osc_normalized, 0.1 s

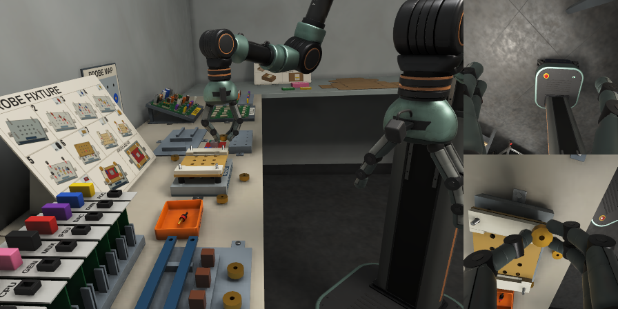R 459 -315 99, 0 0 -100, -90 44 0, 15, tips 0 -17 145, 12 14 146, -12 15 146. L 484 183 114, 0 0 -100, 0 -100 0, 126, tips 0 75 145, 12 -74 147, -12 -74 147. Base. Camera 941 364 348, -56 -75 -35, -79 61 -5

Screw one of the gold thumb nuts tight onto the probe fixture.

[0.018, 0.014, -0.003, 0.000, 0.001, 0.105, 0.99, 0.000, 0.000, 0.000, 0.000, 0.000, 0.000, 0.000, 0.000, 0.000, 0.000, 0.000, 0.000, 0.000, 0.000, 0.000, -1.00, 0.000, 0.000, 0.000, 0.000, 0.000, 0.000, 0.000, 0.000, 0.000, 0.000, 0.000, 0.000]
